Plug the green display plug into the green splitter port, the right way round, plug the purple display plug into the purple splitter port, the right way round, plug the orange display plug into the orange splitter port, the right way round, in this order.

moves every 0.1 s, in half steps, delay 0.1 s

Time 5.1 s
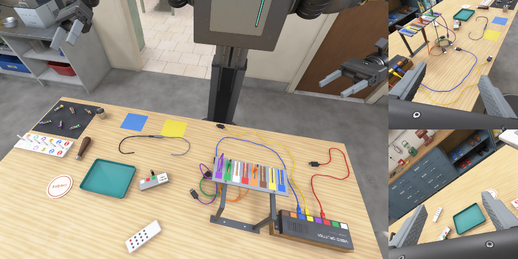C553 R403570373481536409412535532075e390550494 L616604364417541462473529592066e703549442

R542536393491496506497 L541592432498460511494
R549538396491496506500 L521588423501458506500
R554540401493496505491 L504582416505458503489
R561544406495498505500 L482572410511458502500
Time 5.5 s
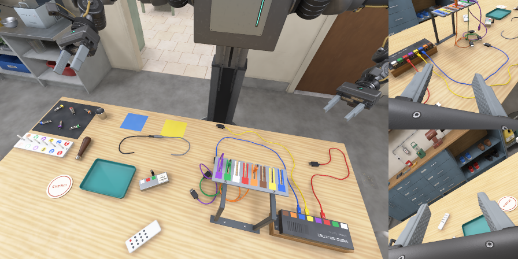C553 R411576355483530406410534528065e387563476 L622619352427538443451528582053e703554435

R566542413497498505500e519572389 L467562406514460502489
R575544418499498504500 L447550406520464501500
R578544424501500506489 L433540408522466500496
R583546431503500506500 L422530412526470499500e449542383
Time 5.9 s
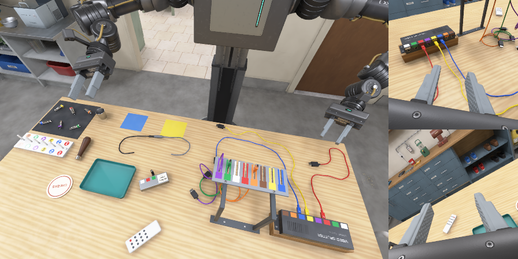C553 R424585338483529406409532526056e391578454 L616632335442544431431519570034e700565416

R588544436503500506500 L416522415529472501493e438530379
R593544441503500504500 L411512418531476501500
R597544449505500505488 L412508426529478501497
R600542456507498505500 L427504440524482500500
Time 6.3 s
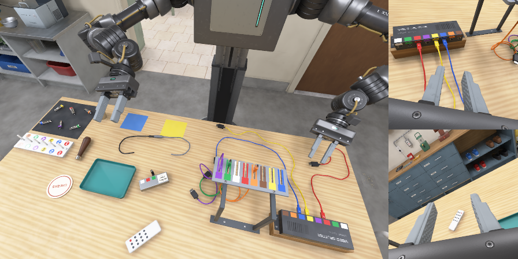C553 R442594326482530406408528527045e400590434 L600636318454557432420506559024e689572393

R605538461507498507500 L444502457518486501500
R608536469509498507500 L472500477
R613534474509498507496 L490498492504498499500
R614530480509498507500
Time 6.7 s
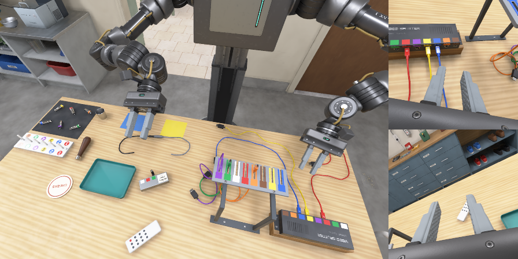C553 R462602318482535408406522527036e414597418 L591637310459564435415500553024e677572378

R615528486512496508492
R616528492512496508500
R615526498514496508500
R616520504512496508500
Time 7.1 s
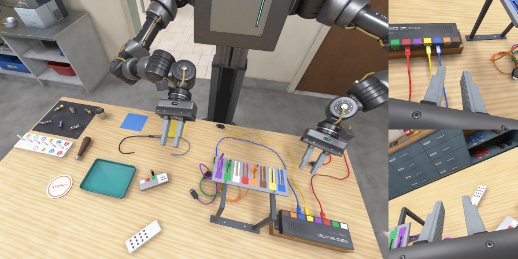C553 R485607316482540410405515526028e433606405 L591637311459564435415500553024e677572378

R620518512514496508494
R618512516512494510500
R617510520514494510495
R616508523512494510500
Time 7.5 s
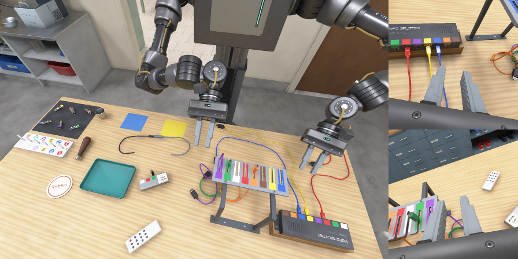C553 R510611319482548414403506524017e461615397 L591637311459564435415500553024e677571378

R609510520512494510500 L498500500
R573516498507496507500
R530522474505498503500
R501520473
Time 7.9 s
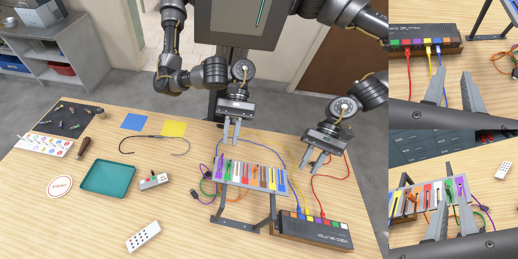C553 R526613320482552416402500521017e474615395 L591637311459564435415500553024e676572378

hold
hold
hold
hold
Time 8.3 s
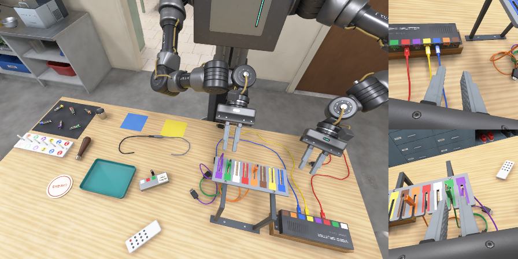C553 R525615317482552417402500521017e473612393 L591637311459564435415500553024e676572378

hold
R498500498
R496500499
hold
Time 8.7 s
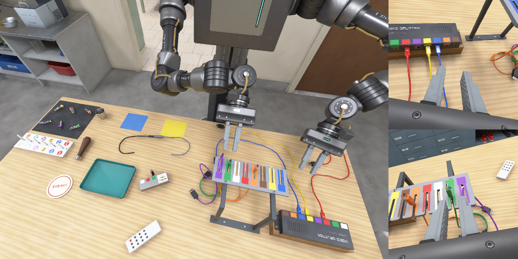C553 R525615317482552417402500521017e473612393 L591637311459564435415500553024e676572378

hold
hold
R503500483
R504502465
R501508457
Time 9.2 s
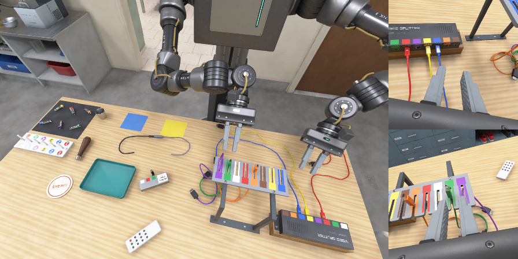C553 R525615316482552417402500521017e473611392 L591637311459564435415500553024e676572378

R498516464
R495516472
R495512481
R496508489
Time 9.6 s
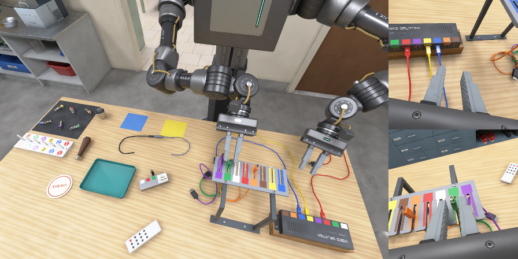C553 R525618309482552417402500521017e471604388 L591637311459564435415500553024e676572378

R499506494
R499502496
hold
hold
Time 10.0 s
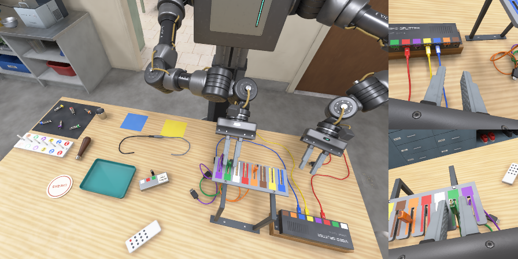C553 R525619307482552417402500521017e470602387 L591637311459564435415500553024e676572378

R500498502500500500483
hold
R500500500
hold
hold
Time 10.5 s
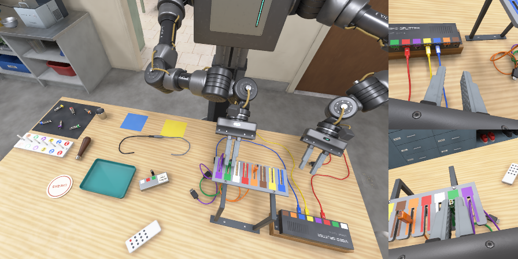C553 R525619307482552417402500521007e471602387 L591637311459564435415500553024e676572378

hold
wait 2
R502500500501500508500
R506498499505500515500
R511496496505500519500
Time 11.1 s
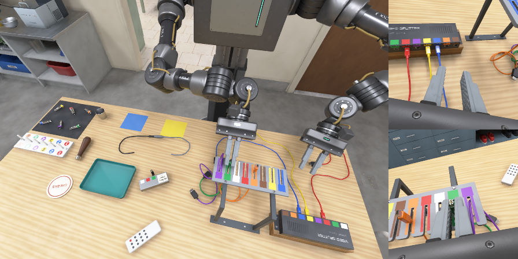C553 R525619307481552417402498521007e471602387 L591637311459564435415500553024e676572378

R515494495506500521500
R517494495503500520500
R519494495501498516500
R521494494500496510500 L506502499
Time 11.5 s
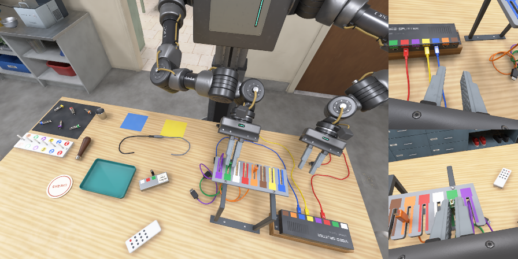C553 R525619307474553419404487523008e477601387 L590637311459564435415501553024e676572378

hold
R516492497 L508502499
R510492498
hold
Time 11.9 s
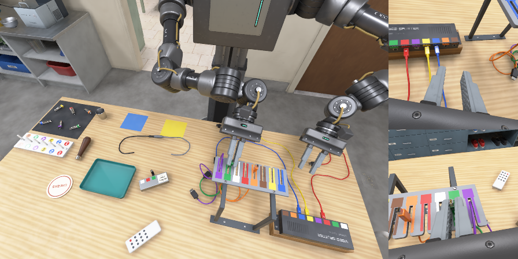C553 R526618307473552419404484522007e478600386 L591637311459564435415500553024e677572378

R498496502 L498500500
hold
hold
R502500498 L500500500
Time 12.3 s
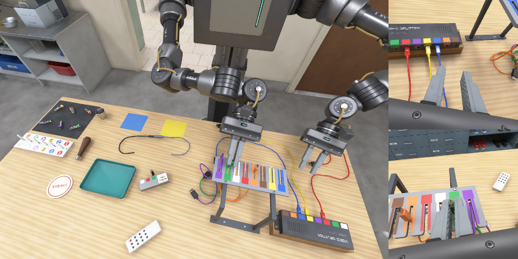C553 R526617307474552419404484521007e477600386 L591637311459564435415500553024e677572378

L500500500
R500500500
R502500510
R507498527 L502500500
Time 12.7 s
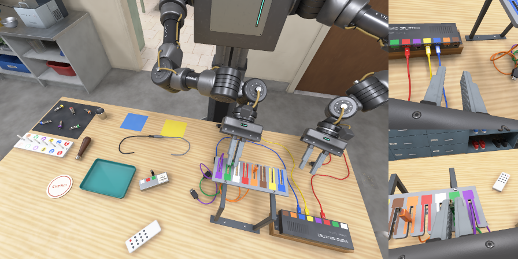C553 R526618307473552419404483521007e477600386 L591637311459564435415500553024e676572378

R517498550500500498500 L502500500
R526498571499498492500
R536502569499496484500 L499496506500504502500
R545508551499492474500 L498494513499510504500
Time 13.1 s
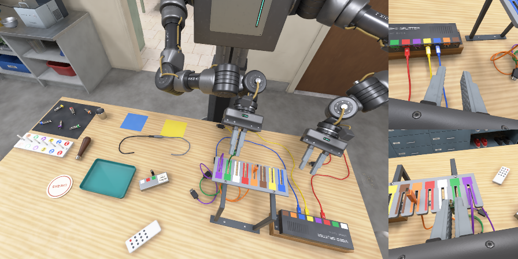C553 R530617317476552418403487520007e479607390 L591637311459564435415500553024e676572378

R551512528500488465500 L496488521495520507500
R554516517500486464500 L493484528493530509500
R553514513499486462500 L492480534492536512500
R553514513497486462500 L490478538492538514500
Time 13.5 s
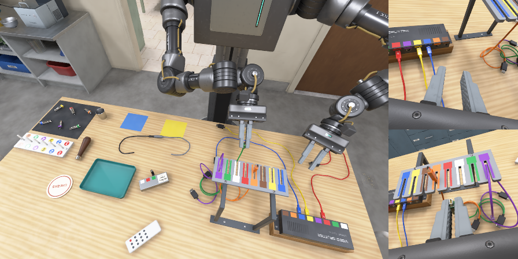C553 R540620323495556417401509512007e479614394 L590635315447560440424498565024e680572382

R555512515499486462500 L491476540492540514500
R553512513499486462500 L493476540492540514500
R555512513499486462500 L493476540490538512500
R553512513497486462500 L495476541490538512500
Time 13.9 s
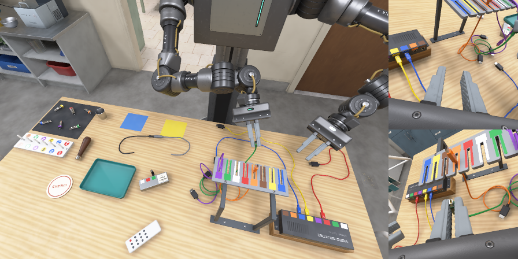C553 R550622325516554417406534504007e474613394 L588630322428552454444496583024e685571388

R553510515497486462500e461472488 L493476540492538514500e510490512
R551510513499486462500e468480493 L495478539492538514500
R553510515499486462500 L484480539492538514500
R551510513499486462500 L472488537494538511500
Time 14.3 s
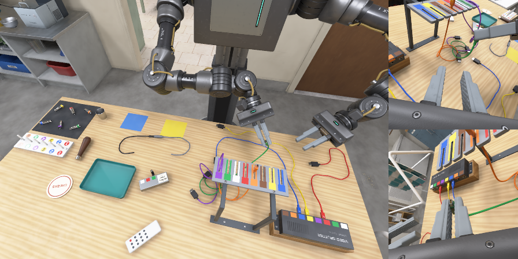C553 R561624328536546419418557496007e467607391 L587625330414542471467498594024e688569391

R547508512498488466500 L458500526495530509500
R534504510497490472500 L451512509
R521502506499494480500 L457516497
R509500505 L475508496
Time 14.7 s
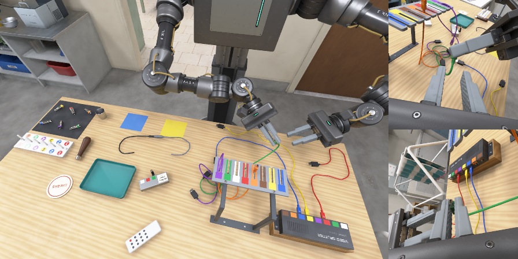C553 R569626330551536422432573490007e466608392 L579626334409537485483500599024e685571387

hold
R502500502
hold
hold
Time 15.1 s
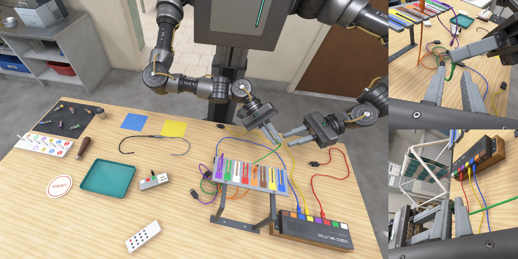C553 R570626330552535422434574489007e466609392 L577627334409537484483500599024e683572385

hold
hold
hold
L489502498
